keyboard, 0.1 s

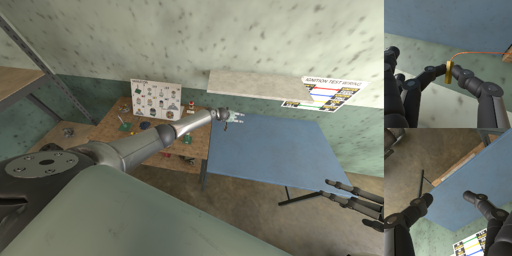R 500 467 32, 0 98 22, -71 -16 68, 46, tips 0 -32 145, 23 103 129, 0 31 147, -23 103 129. L 277 671 618, 50 68 53, -85 29 43, 3, tips 0 13 143, 23 -77 146, 0 -7 146, -23 -77 145. Base. Head 23 52. Camera 1651, 0 79 61, 100 0 0

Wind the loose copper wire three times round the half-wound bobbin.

L> d4 f2 s26 k2 e1 x3
